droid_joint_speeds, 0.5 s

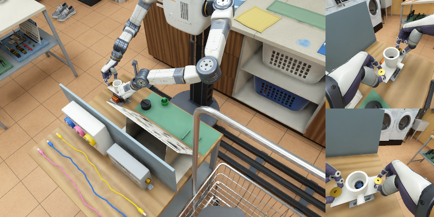R joints 17 28 -30 114 5 -79 81, 560 -175 84, 26 35 -90, 81 -58 1, 11, tips 14 29 124, 15 63 126, 7 45 63, -10 41 57, -22 42 51. L joints 72 26 -96 86 71 -33 43, 563 -50 84, -22 -35 -91, -85 52 1, 10, tips 16 -29 124, 16 -63 125, 7 -45 63, -10 -41 57, -22 -42 51. Torso joints 818. Base. Camera 1074 786 1146, -41 -45 -79, -65 75 -8

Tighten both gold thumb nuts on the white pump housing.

[0.05, -0.43, -0.05, -0.15, -0.71, -0.61, 0.57, 1.00, 0.000, -0.009, 0.003, -0.002, 0.011, 0.003, 0.000, 0.000, 0.000, 0.001, 0.003, -0.002, 0.000, 0.000, 0.000, -0.22, -0.26, 0.51, -0.64, 0.95, -0.70, -1.87, 1.00, 0.000, 0.000, 0.000, 0.000, 0.000, 0.000, 0.000, 0.000, 0.000, 0.000, 0.000, 0.000, 0.000, 0.000, 0.000, -0.001, 0.000, 0.000, 0.000]
